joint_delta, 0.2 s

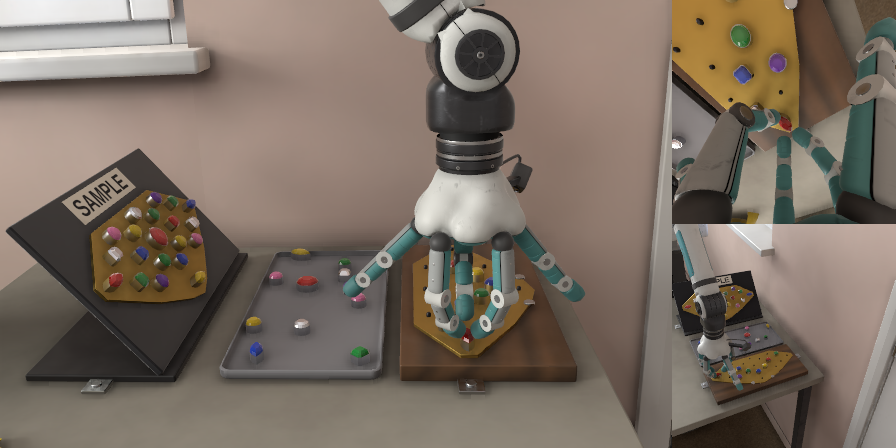R joints -5 64 79 0 37 97, 669 49 791, -1 0 -100, -3 -100 0, 22, tips 0 -21 147, 108 -35 133, 11 15 146, -10 14 146, -113 -37 129. Torso joints 757. Base. Camera 598 -587 1100, -8 95 -31, 100 6 -5

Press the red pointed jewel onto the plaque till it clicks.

R488456580506461526504t500499500i502499498m502503500r498503500l500500500 B500500500
